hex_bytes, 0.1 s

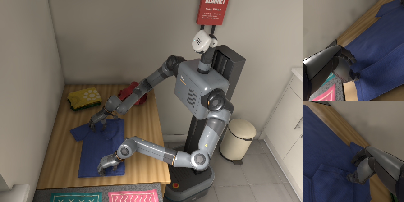R -249 1128 1024, 1 100 1, -97 1 -26, 37, tips 17 20 124, 26 74 124, 6 74 125, -15 74 121. L -146 1128 735, 2 100 1, 99 -2 11, 36, tips 17 -20 124, 26 -73 125, 6 -74 125, -15 -74 121. Base. Camera 1156, 5 65 76, 100 -8 0

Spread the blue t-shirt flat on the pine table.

7F885E7F18008008009C78008008008008008008008008008008008008037B77E880F7FF8019E8800800800800800800800800800800800800800800800
